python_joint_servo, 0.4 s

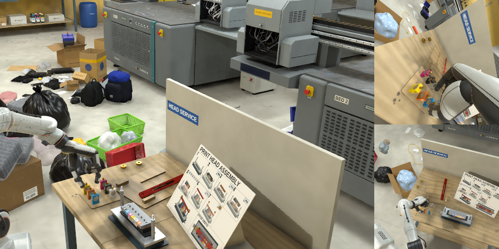R joints -54 -5 122 -70 67 39, 442 259 89, 11 -44 -89, 97 25 0, 25, tips 21 34 176, 22 99 178, 9 61 106, -14 57 94, -31 56 85. Torso joints 364. Base. Camera 229 -1426 1055, 33 86 -39, 94 -35 3
arm.servo_j([-0.947, -0.079, 2.136, -1.222, 1.178, 0.689])
arm.gripper.move(0.025)
arm.move_thumb(0.021, 0.034, 0.176)
arm.move_index(0.022, 0.099, 0.178)
arm.move_middle(0.009, 0.061, 0.106)
arm.move_ring(-0.014, 0.057, 0.094)
arm.move_little(-0.031, 0.056, 0.085)
torso.move(0.364)
base.move(0.000, 0.000, 0.000)

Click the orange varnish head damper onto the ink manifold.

arm.servo_j([-0.944, -0.056, 2.152, -1.231, 1.145, 0.734])
arm.gripper.move(0.024)
arm.move_ring(-0.014, 0.058, 0.093)
arm.move_little(-0.030, 0.056, 0.085)
